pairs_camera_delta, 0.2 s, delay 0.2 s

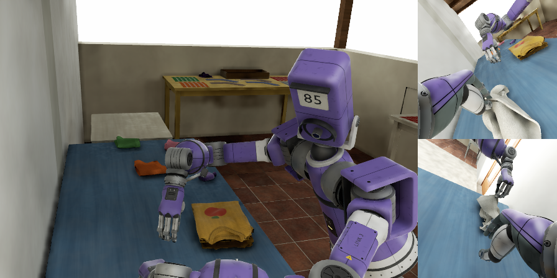R -102 278 1109, -4 94 33, -16 32 -93, 32, tips 15 23 124, 21 70 126, 4 70 125, -12 71 121. L -118 362 863, -15 82 55, 35 56 -75, 0, tips 15 -44 123, 20 -58 126, 4 -53 124, -13 -50 122. Base. Camera 1560, 5 -94 -32

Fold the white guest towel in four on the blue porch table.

R: position x=+0 y=+0 z=+0 grip=-1 thumb thumb_x=+0 thumb_y=+0 thumb_z=+0 index index_x=+0 index_y=+0 index_z=+0 middle middle_x=+0 middle_y=+0 middle_z=+0 ring ring_x=+0 ring_y=+0 ring_z=+0 | L: position x=+3 y=-52 z=-6 rotation rx=-1.0 ry=-4.9 rz=-2.6 thumb thumb_x=+3 thumb_y=-23 thumb_z=-11 index index_x=-1 index_y=+20 index_z=-8 middle middle_x=+1 middle_y=+4 middle_z=-2 | base forward=+0 left=+0 turn_left=+0.0
